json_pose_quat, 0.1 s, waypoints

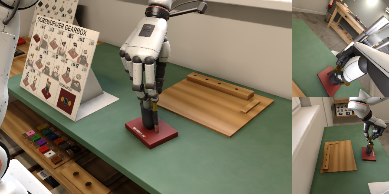R 511 -75 152, -2 0 -100, -96 -29 1, 22, tips 21 45 177, 34 88 178, 9 89 178, -15 61 80, -31 60 72. Base. Camera -20 -633 566, 58 65 -49, 71 -70 -8
{"arm": {"position": [0.511, -0.075, 0.152], "rotation": [0.004, 0.802, -0.598, -0.007], "gripper": 0.022, "thumb": [0.021, 0.045, 0.177], "index": [0.034, 0.088, 0.178], "middle": [0.009, 0.089, 0.178], "ring": [-0.015, 0.061, 0.080], "little": [-0.031, 0.060, 0.072]}, "base": [0.000, 0.000, 0.000]}

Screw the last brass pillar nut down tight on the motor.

{"arm": {"gripper": 0.034, "thumb": [0.021, 0.039, 0.177], "index": [0.034, 0.093, 0.178], "middle": [0.009, 0.094, 0.178], "ring": [-0.015, 0.060, 0.085], "little": [-0.031, 0.059, 0.077]}, "base": [0.000, 0.000, 0.001]}
